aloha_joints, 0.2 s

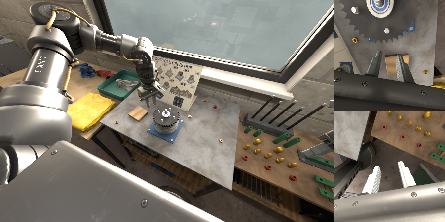R joints 135 50 -125 123 -76 23 124, 431 -360 251, 0 0 -100, 54 -84 0, 39. L joints 114 36 -121 110 -68 13 39, 505 282 154, 0 0 -100, -85 52 0, 31. Torso joints 762. Base. Head 22 49. Camera 123 30 605, 61 25 -75, 38 -92 0
[1.994, 0.635, -2.115, 1.913, -1.193, 0.223, 0.678, 0.28, 2.353, 0.881, -2.182, 2.153, -1.335, 0.403, 2.167, 0.35, 0.762, 0.000, 0.000, 0.000, 0.391, 0.852]

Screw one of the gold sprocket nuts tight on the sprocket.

[1.977, 0.771, -2.156, 1.949, -1.193, 0.160, 0.678, 0.28, 2.353, 0.879, -2.181, 2.154, -1.335, 0.404, 2.170, 0.35, 0.762, 0.000, 0.000, -0.001, 0.390, 0.852]
